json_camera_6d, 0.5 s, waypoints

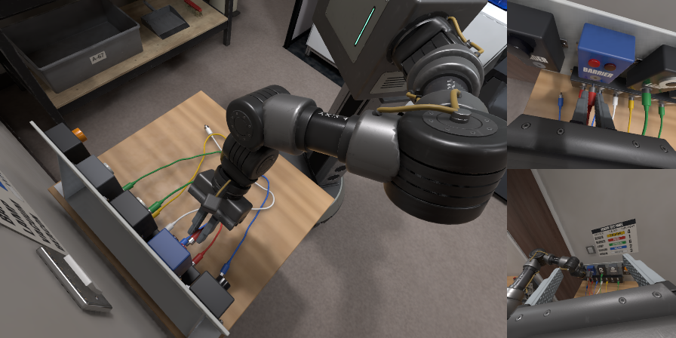R 1 -509 467, -37 82 -44, -93 -34 14, 110. L -110 127 559, -51 76 41, -74 -63 24, 14. Base. Camera 699, 14 -49 -86
{"right": {"position": [0.001, -0.509, 0.467], "rotation": [0.036, -0.461, -0.887, -0.928, -0.344, 0.141], "gripper": 0.110}, "left": {"position": [-0.110, 0.127, 0.559], "rotation": [-0.437, 0.181, -0.881, -0.741, -0.628, 0.238], "gripper": 0.014}, "base": [0.000, 0.000, 0.000]}

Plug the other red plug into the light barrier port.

{"right": {"position": [0.002, -0.509, 0.467], "rotation": [0.037, -0.461, -0.887, -0.928, -0.344, 0.141], "gripper": 0.110}, "left": {"position": [-0.114, 0.130, 0.557], "rotation": [-0.436, 0.181, -0.882, -0.741, -0.628, 0.238], "gripper": 0.000}, "base": [0.001, 0.000, 0.000]}
